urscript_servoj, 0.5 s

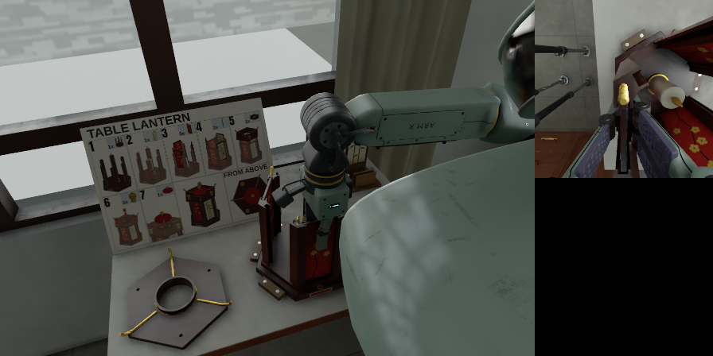R joints 64 109 -60 140 -55 93 -9, 477 64 148, 0 0 -100, 100 1 0, 4. Torso joints 604. Base. Camera 62 263 653, 76 -19 -62, -28 -96 -4
servoj([1.1166, 1.9069, -1.0542, 2.4473, -0.9635, 1.6185, -0.1507])
rq_move(246)
set_torso([0.604])
set_base([0.000, 0.000, 0.0000])

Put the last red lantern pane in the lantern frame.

servoj([1.1168, 1.9056, -1.0545, 2.4487, -0.9647, 1.6187, -0.1545])
rq_move(208)
set_base([0.000, 0.000, -0.0001])
